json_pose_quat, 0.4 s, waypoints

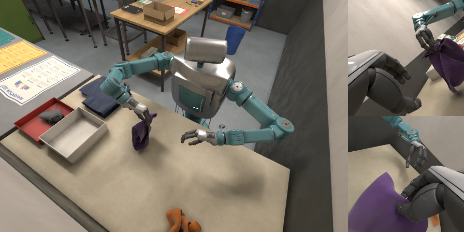R 569 -71 1015, -3 22 -97, -10 97 23, 4, tips 17 41 122, 20 61 126, 4 60 124. L 540 168 1001, 39 -57 -72, -41 59 -69, 42, tips 15 -19 124, 21 -75 125, 4 -75 125. Base. Camera 923 282 1684, -55 -29 -79, -54 84 7
{"right": {"position": [0.569, -0.071, 1.015], "rotation": [0.008, 0.053, -0.992, -0.114], "gripper": 0.004, "thumb": [0.017, 0.041, 0.122], "index": [0.020, 0.061, 0.126], "middle": [0.004, 0.060, 0.124]}, "left": {"position": [0.540, 0.168, 1.001], "rotation": [0.111, -0.277, 0.885, -0.357], "gripper": 0.042, "thumb": [0.015, -0.019, 0.124], "index": [0.021, -0.075, 0.125], "middle": [0.004, -0.075, 0.125]}, "base": [0.000, 0.000, 0.000]}

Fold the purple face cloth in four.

{"right": {"position": [0.557, -0.070, 1.038], "rotation": [0.026, 0.121, -0.980, -0.158], "gripper": 0.000, "thumb": [0.017, 0.053, 0.117], "index": [0.020, 0.048, 0.121], "middle": [0.004, 0.056, 0.122]}, "left": {"position": [0.531, 0.149, 1.036], "rotation": [0.111, -0.260, 0.879, -0.384], "gripper": 0.043, "thumb": [0.015, -0.018, 0.124], "middle": [0.004, -0.076, 0.125]}}
